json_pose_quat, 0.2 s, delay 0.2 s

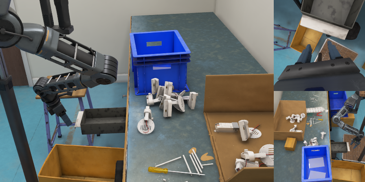R 300 343 44, 28 20 -94, 60 -80 0, 54. Camera 867 -854 881, -15 87 -48, 99 14 -5
{"arm": {"position": [0.300, 0.343, 0.044], "rotation": [0.053, -0.934, -0.313, -0.166], "gripper": 0.054}}

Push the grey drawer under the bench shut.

{"arm": {"position": [0.346, 0.351, 0.043], "rotation": [0.055, -0.939, -0.283, -0.187]}}
